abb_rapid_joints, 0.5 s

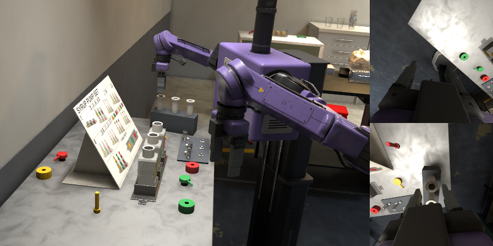R joints 118 133 77 131 -46 -139 73, 234 -513 181, 0 0 -100, -36 -93 0, 54. L joints 122 105 80 135 -23 -144 98, 309 390 262, 0 0 -100, 16 -99 0, 74. Torso joints 762. Base. Camera 706 1242 705, -30 -89 -35, -95 29 8
T_ROB_R: MoveAbsJ [118.0,133.5,77.2,131.3,-45.9,-139.0,72.7], vmax, fine, tool0;
T_ROB_R: g_MoveTo 53.6;
T_ROB_L: MoveAbsJ [122.1,105.3,80.3,135.5,-23.4,-143.7,98.5], vmax, fine, tool0;
T_ROB_L: g_MoveTo 73.5;
Set_torso [761.8];
Set_base [0.0,0.0,0.0];

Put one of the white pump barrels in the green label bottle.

T_ROB_R: MoveAbsJ [119.1,135.5,71.9,131.1,-54.2,-133.5,67.4], vmax, fine, tool0;
